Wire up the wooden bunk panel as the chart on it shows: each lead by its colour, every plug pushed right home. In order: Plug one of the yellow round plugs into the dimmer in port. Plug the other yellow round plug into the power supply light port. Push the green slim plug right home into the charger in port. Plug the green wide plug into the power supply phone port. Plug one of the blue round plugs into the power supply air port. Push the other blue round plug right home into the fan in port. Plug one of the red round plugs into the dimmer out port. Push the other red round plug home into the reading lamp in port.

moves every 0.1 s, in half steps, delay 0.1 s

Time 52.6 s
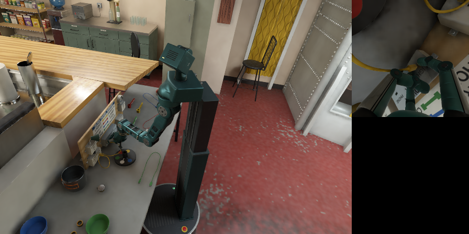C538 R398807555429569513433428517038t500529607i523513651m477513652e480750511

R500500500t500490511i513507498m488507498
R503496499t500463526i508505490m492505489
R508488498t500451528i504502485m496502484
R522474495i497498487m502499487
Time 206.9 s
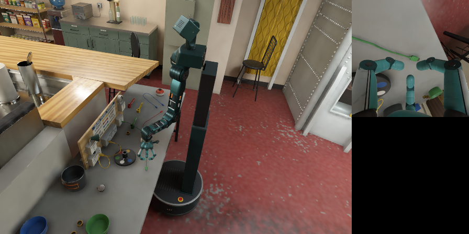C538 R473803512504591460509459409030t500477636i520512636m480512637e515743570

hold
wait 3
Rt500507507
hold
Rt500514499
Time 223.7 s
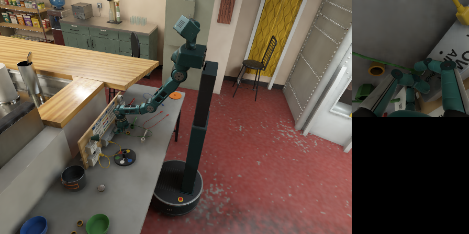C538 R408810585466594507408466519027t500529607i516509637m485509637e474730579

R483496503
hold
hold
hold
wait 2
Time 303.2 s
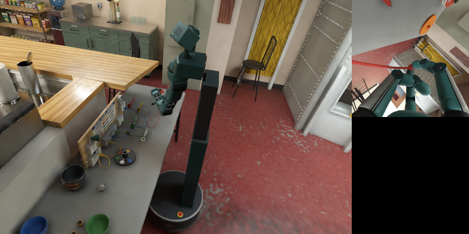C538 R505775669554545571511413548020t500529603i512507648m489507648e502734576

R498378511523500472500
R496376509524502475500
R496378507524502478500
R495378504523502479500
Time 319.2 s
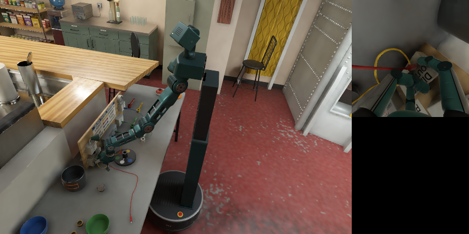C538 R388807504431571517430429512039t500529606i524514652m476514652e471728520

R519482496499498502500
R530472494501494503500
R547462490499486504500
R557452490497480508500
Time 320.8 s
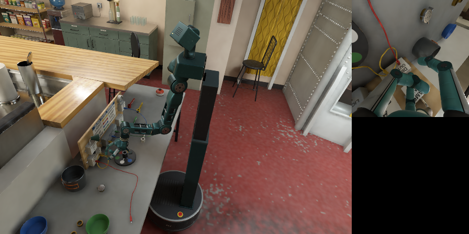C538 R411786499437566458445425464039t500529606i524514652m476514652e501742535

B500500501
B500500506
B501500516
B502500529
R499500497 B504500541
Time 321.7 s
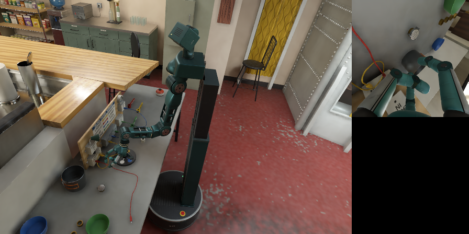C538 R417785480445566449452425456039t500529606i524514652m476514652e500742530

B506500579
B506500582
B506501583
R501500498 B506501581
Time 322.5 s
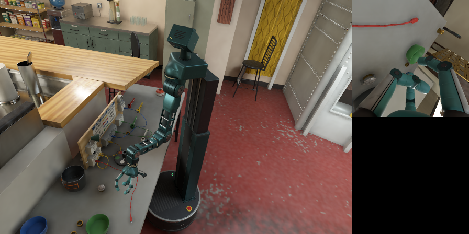C538 R449785433473566430476425439039t500529606i524514652m476514652e501742514

B504500549
R499500502 B503500538
B502500526
B501500514
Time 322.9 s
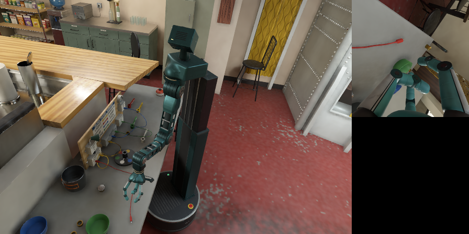C538 R463786421483566426485425436039t500529606i524514652m476514652e503742509

R498500503
hold
hold
hold
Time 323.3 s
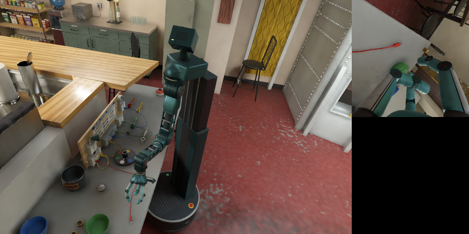C538 R465786420485566426487425436039t500529606i524514652m476514652e504742509

hold
R497508498500492500500
R492520497500482500500
R483534496500470500500
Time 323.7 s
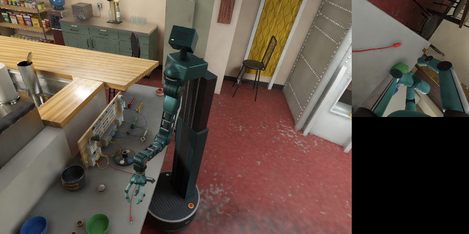C538 R465787420488565425489424435039t500529606i524514652m476514652e503742509

R477546495500458500500
R474552492500452500500
R477550492500454500500
R482540495502464501500
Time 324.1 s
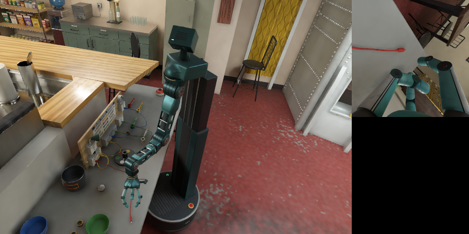C538 R461796419511565425509424435039t500529606i524514652m476514652e497740504

R489526498502476501500
R496512499500488500500
hold
hold
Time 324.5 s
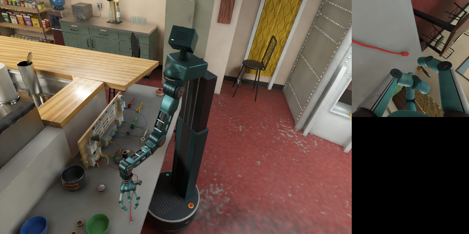C538 R459801418522565427518424437039t500529606i524514652m476514652e491737499

hold
hold
hold
hold
R502514494
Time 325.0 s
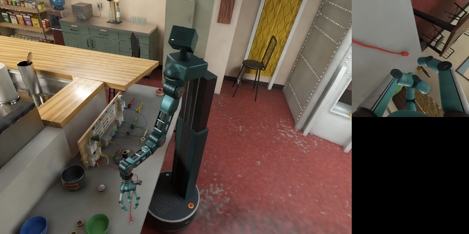C538 R459801418522565428518424437039t500529606i524514652m476514652e491737499

R501528484502502501500
R503544473501504503500
R504552469
R504550476500502500500
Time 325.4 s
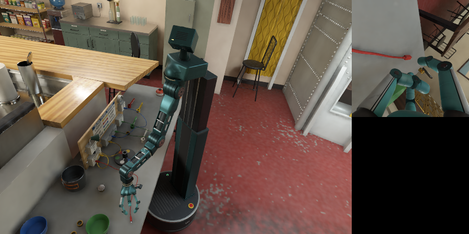C538 R460808414520566427518425437039t500529606i524514652m476514652e490736495

R501536484500502500500
R500524493
R499516497
hold
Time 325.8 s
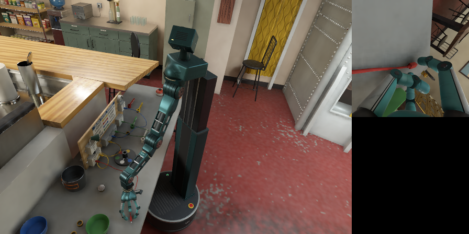C538 R460815411520566427517425437039t500529606i524514652m476514652e486732489

hold
hold
hold
hold
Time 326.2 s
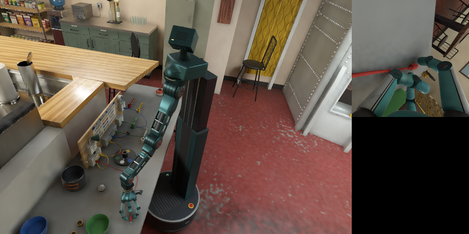C538 R460816411519566427518425437039t500529606i524514652m476514652e486732488

Ri493496501m507496501
Ri485491493m515491493
Ri485491493
Ri485491492m515492492
Ri486492491m514492491
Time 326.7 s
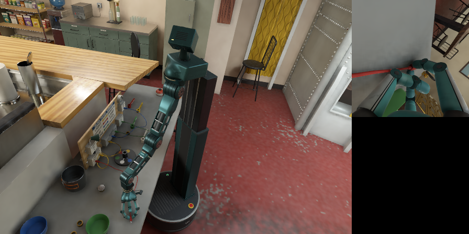C538 R460816411519566427518425437022t500529606i512507648m487507648e486732488

Ri486492491m514492491
hold
hold
Rt500500497
hold
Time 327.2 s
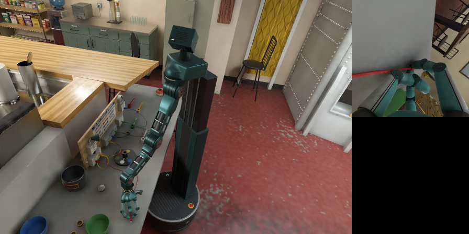C538 R460816411519566427518425437020t500529605i511507648m488507647e486732488

hold
R500496500
R500488500
R501472503500502500500
R499456504498504499500
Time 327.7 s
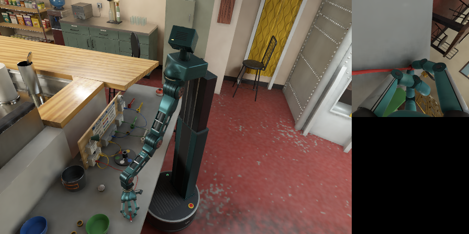C538 R460814411519566427518425437020t500529603i511507648m488507647e486732489

R497440515498508496500
R494426527496514495500
R495418544494522494500
R495418559493528493500
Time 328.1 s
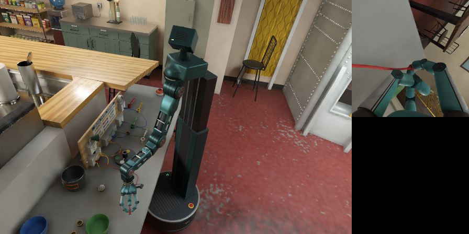C538 R459803414516565425512424436020t500529604i511507648m488507647e491737497

R493418572493534493500
R490420580493538496500
R487424589495540497500
R483430594496544499500
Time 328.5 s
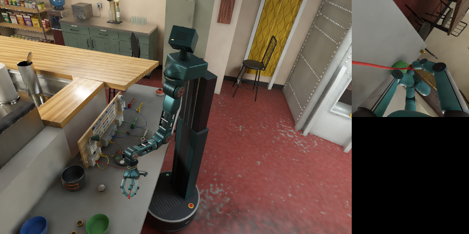C538 R457784430497561421492421439020t500529603i511507648m488507647e501742511

R480436599497550501500
R473442602499554502500
R467450605499558502500
R461458603498560503500
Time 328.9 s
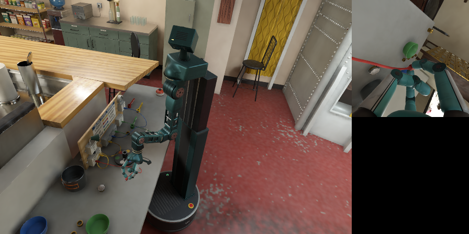C538 R451770451469560426472420447020t500529603i511507648m488507647e511743523

R452468602501564503500
R442474598501568503500
R432484596501568503500
R425494592502568501500
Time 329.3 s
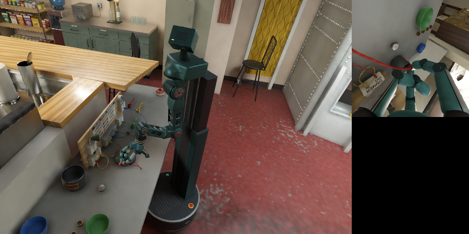C538 R442764470442559444455419462020t500529603i511507648m488507647e519743528

R418504585503566499500
R413512577504566498500
R408518571503562495500
R409522565503558492500
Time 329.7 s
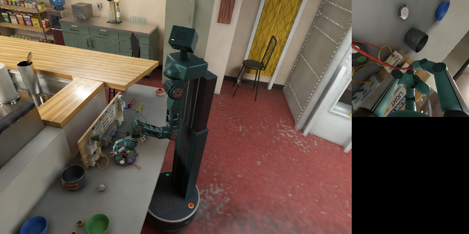C538 R423765491422560481441420489020t500529603i511507648m488507647e514743524

R416522555503552492500
R427520545503544492500
R445514533502532494500
R466510523501522496500
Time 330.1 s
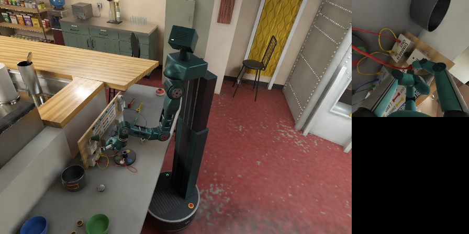C538 R406769503424564509436423509020t500529604i511507648m488507647e499742519

R483504511
hold
hold
hold
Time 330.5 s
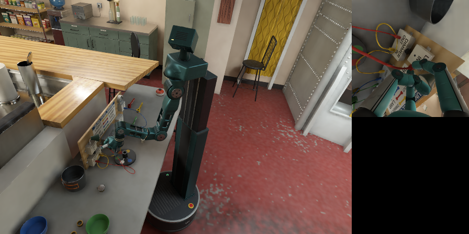C538 R403770505426565515436424513020t500529603i511507648m488507647e494741517

hold
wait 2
R489522502501502498500
R479546503
R471552505501502498500
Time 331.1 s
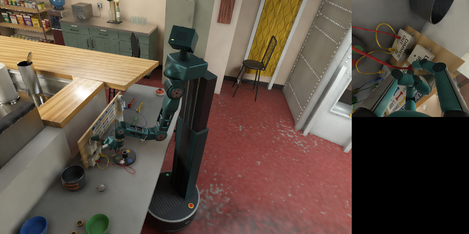C538 R402772505426566515436424513020t500529604i511507648m488507647e493741517

R470542506501500498500
R472526506
R477512506
R481504504
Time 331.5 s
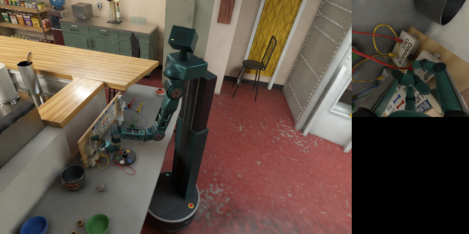C538 R396781506427566516435425513020t500529603i511507648m488507647e490740517

R483500503
R486500503
R486498503
R484498502
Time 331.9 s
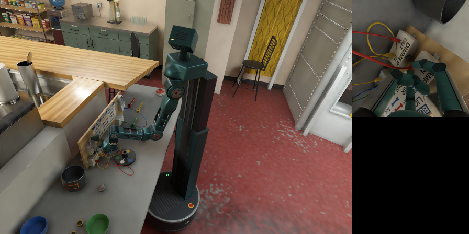C538 R392781507427566516435425513020t500529603i511507648m488507647e487740516

R483498503
R481496504
R478496505
R475496505
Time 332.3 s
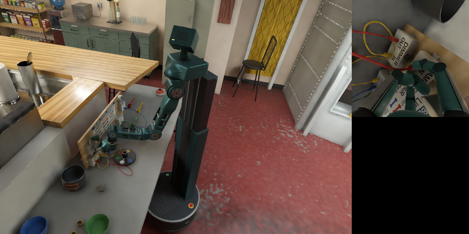C538 R391781507427566516435425513020t500529603i511506647m488507647e484739516

R475498505
R475500505
R483506503t500500501
R486504503
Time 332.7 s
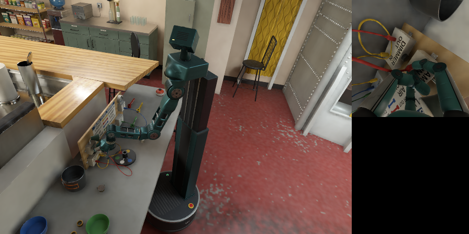C538 R389780508427566516435425513020t500529603i511506647m488507647e482738516

R486502503t500500502
Rt500500502
R489502502
R492502502
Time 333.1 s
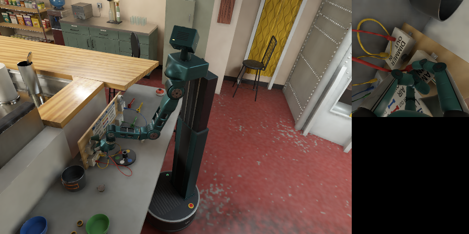C538 R388781508427566516435425513020t500529605i511506647m488507647e482738516

R494504501
R500504500
R506504499
hold
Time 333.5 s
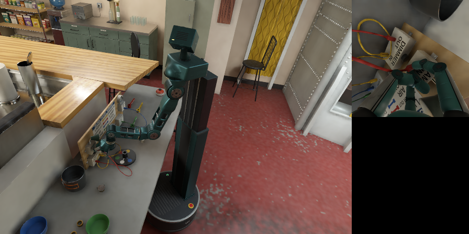C538 R388781508427566516435425513020t500529606i511506647m488507647e483738516

R503502499
hold
hold
hold
hold
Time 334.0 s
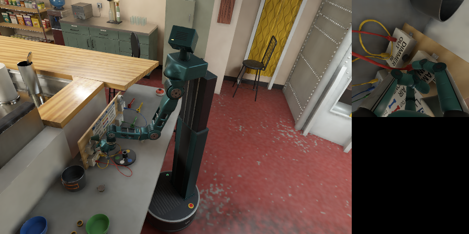C538 R389781508427566516435425513021t500529606i511506647m488507647e483738516

Rt500500498i507504499m493504499
Rt500500497
hold
Ri507504498m492505499
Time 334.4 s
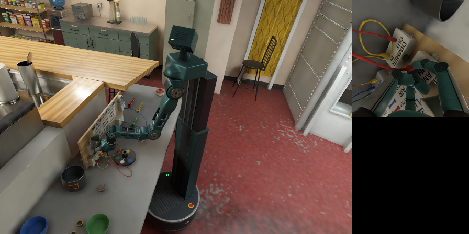C538 R389781508427566516435425513026t500529604i514508646m485509646e483738516

Rt500500501i510506503m491505503
Ri506503504m496503504
Ri501500503m501500503
Rt500500502i498499503m502499503
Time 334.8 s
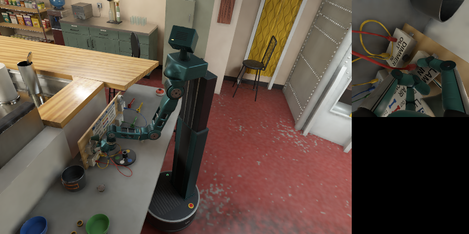C538 R389781508427566516435425513040t500529604i524514648m476514648e483738516

Ri499500503m500500503
Rt500500502
hold
hold
R504500501499500497500
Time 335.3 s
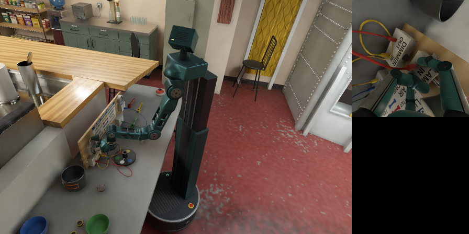C538 R389781508427566516435425513039t500529606i523514652m476514652e483738516

R511502498499500494500
R519504496498500492500
R525504495496500488500
R522502495496500488500
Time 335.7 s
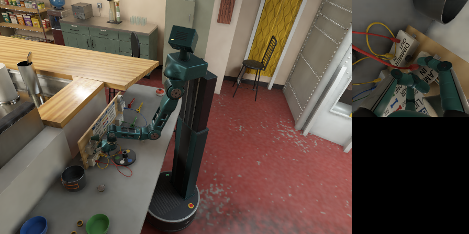C538 R392782507430570515432428514039t500529607i523513652m476514652e484739516

R516502498
R507502500499500497500
hold
hold
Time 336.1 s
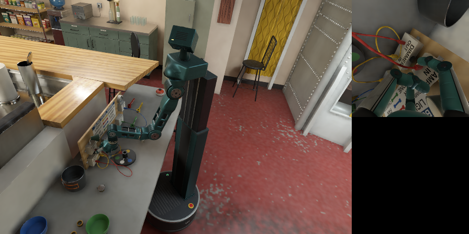C538 R395782507433573514429432515039t500529607i523513652m476514652e484739516

Ri493496501m508495501
Ri487493496m511493497
Ri485491493m515491493
Ri485491492m515491492
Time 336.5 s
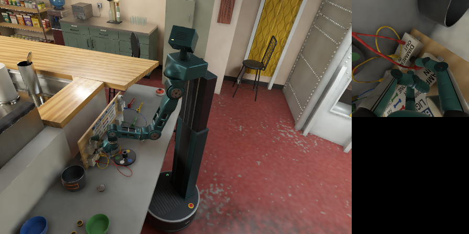C538 R395782507433573514428432515028t500529607i516509651m484509651e484739516

Ri486492491m514492491
Ri487492490m513492490
Ri487492490m513492490
Rt500500499
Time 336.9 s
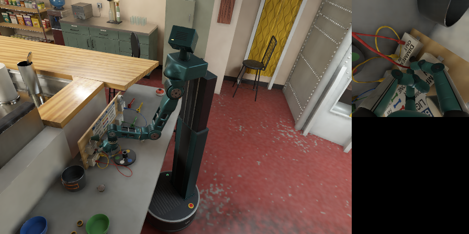C538 R395782507433573514429432515015t500529607i508504646m492505646e484739516

Rt500500498
Rm512493491
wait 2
R498498499
R496498499
R492496502
R486496503
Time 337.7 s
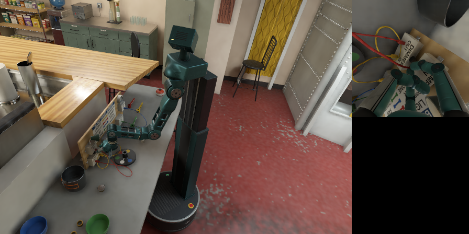C538 R395782507433573514428432515015t500529605i507504646m492505646e484739516

R482494505t500500499
R478494505t500499498
R475494505
R472496506
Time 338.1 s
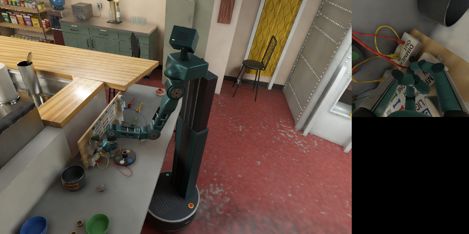C538 R394782507434574514428433514015t500529604i507504645m492505645e482738516

R471496505t500500501
R475496505
hold
hold
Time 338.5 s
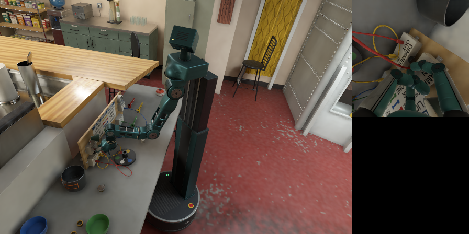C538 R393782507434574514427433514014t500528603i508504645m492505645e481737516

hold
R481496504
R489496502
R494498501
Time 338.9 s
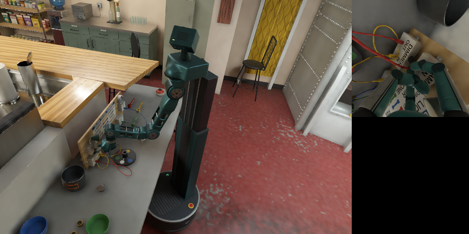C538 R393782507434574514427433514014t500528604i508504645m492505645e481738516

R497498501
R499498502
R497500501
hold
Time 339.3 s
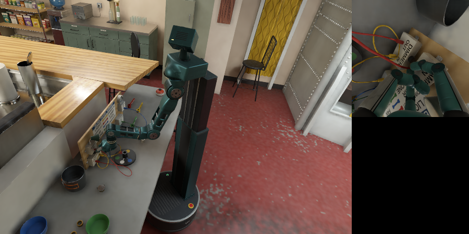C538 R393782507433573514428432515015t500529604i508504645m492505645e482738516

Rt500501501
Ri505503501m496502500
Rt500501502i507504499m493504499
hold
Rt500499499i507504499m493504499
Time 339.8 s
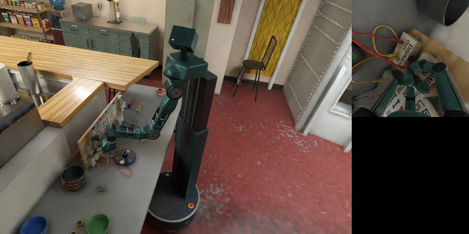C538 R393782507433573514428432515019t500529605i510506645m490506645e482738516

Rt500499498i513508505m487507505
Rt500499498i509505505m491505505
Ri505503504m496502504
Ri501501503m499500503
